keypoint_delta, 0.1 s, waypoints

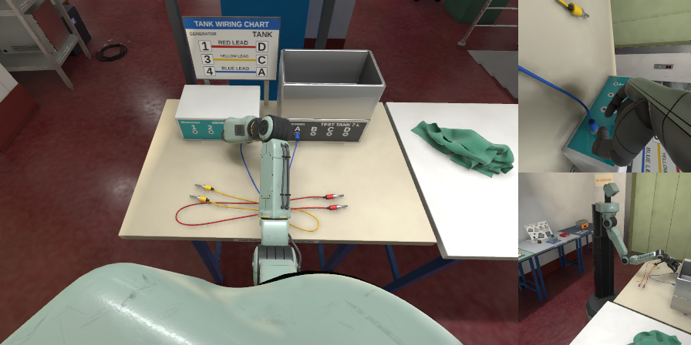R -60 663 644, 9 68 73, -100 7 5, 11, tips 23 35 129, 23 78 130, 8 52 83, -13 49 74. Base. Head 39 55. Camera 741, 0 81 58, 100 0 0

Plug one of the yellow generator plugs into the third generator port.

R485479489525517474517517484t499499500i500501500m500500505r500499505 B500500501 E498500
